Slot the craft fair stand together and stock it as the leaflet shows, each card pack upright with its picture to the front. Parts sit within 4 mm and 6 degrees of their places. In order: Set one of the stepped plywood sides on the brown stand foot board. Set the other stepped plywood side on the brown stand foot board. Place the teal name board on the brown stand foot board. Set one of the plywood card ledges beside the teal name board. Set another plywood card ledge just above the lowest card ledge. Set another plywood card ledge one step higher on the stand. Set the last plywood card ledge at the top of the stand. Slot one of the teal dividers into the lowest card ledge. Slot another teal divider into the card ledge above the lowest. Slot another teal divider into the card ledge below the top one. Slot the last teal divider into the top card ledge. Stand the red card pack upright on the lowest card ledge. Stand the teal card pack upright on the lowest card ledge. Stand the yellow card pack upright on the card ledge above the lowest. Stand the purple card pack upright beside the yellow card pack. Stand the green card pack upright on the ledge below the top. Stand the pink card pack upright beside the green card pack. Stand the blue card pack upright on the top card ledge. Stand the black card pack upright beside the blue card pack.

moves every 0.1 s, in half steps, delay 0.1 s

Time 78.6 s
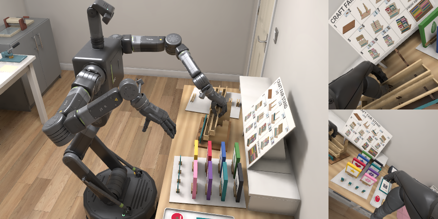C535 R487691489500600500598500482096t515488623i521606624m504606625r487607622l472604602e394675475 L568745590502600502403502523007t515465624i523444625m506443625r490457556l478458551e509671662

Li501495500r500502507l501502506
Lm500499500l500501503
Lr499500503l500500503
Lr500500502l500500502
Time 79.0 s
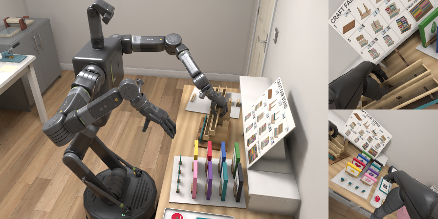C535 R487691489500600500598500482096t515488623i521606624m504606625r487607622l472604602e394675475 L568745590502600502403502524016t515468624i523438626m506437626r490459563l478460556e509671662

Lr500500502
hold
Lr500500502l500500501
L499494502
L498476503
L500456507
L504438528l501501501
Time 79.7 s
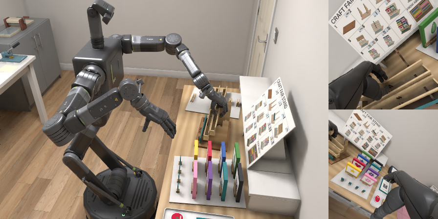C535 R487691489500600500598500482096t515488623i521606624m504606625r487607622l472604602e394675475 L568744590502600502403502524016t515468624i523438626m506438626r490459566l478460559e509670662

L508434553499502502500e499460549
L512454581e495466571
L516480599e491482583
L519506612499502502500e490500584
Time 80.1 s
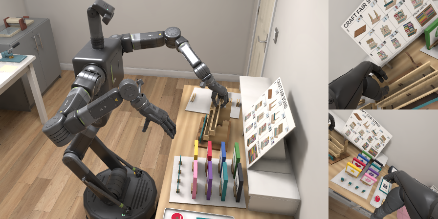C535 R487691489500600500598500482096t515488623i521606624m504606625r487607622l472604602e394676475 L570733598502600501403502524016t515468624i524438626m506438626r490459566l479461560e508663672

L521518615499504502500e484510588
L521526620e480510585
L521524625500504500500e476510582
L521524625e472512579
